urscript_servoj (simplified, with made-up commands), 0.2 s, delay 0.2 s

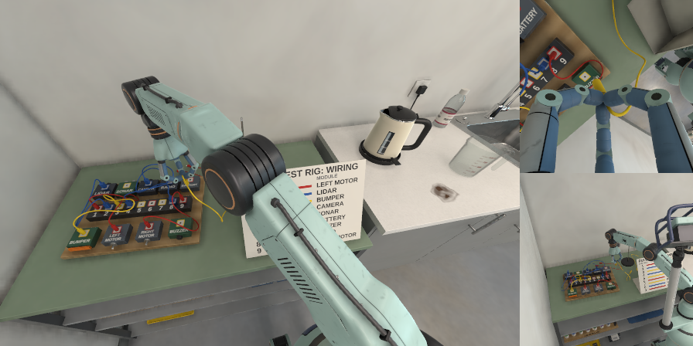R joints -35 51 38 -1 99 -162, 494 351 1091, -22 -11 -97, -93 -28 24, 3, tips 0 -13 135, 8 0 133, -8 0 133. Torso joints 302. Base. Camera 49 195 1554, 67 -12 -73, -18 -98 0
servoj([-0.6103, 0.8982, 0.6685, -0.0259, 1.7340, -2.8226])
rq_move(250)
set_thumb([0.000, -0.013, 0.135])
set_index([0.008, 0.000, 0.133])
set_middle([-0.008, 0.000, 0.133])
set_torso([0.302])
set_base([0.000, 0.000, 0.0000])

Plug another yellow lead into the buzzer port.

servoj([-0.7126, 1.1243, 0.5154, -0.0325, 1.7705, -2.8817])
rq_move(255)
set_thumb([0.000, -0.011, 0.134])
set_index([-0.001, -0.001, 0.127])
set_middle([-0.001, -0.002, 0.128])
